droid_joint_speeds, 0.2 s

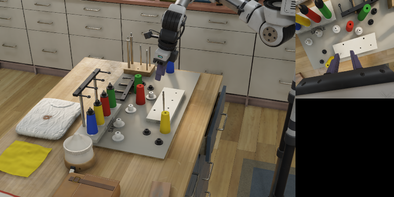R joints 25 110 -88 117 -83 84 95, 631 242 183, 19 -2 -98, -5 -100 1, 33. Torso joints 622. Base. Camera 234 1516 897, 28 -80 -52, -95 -33 -1

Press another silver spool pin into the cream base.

[0.46, -0.02, -0.02, -0.01, 0.01, -0.02, 0.08, 0.70, 0.000, 0.000, 0.000, 0.00]
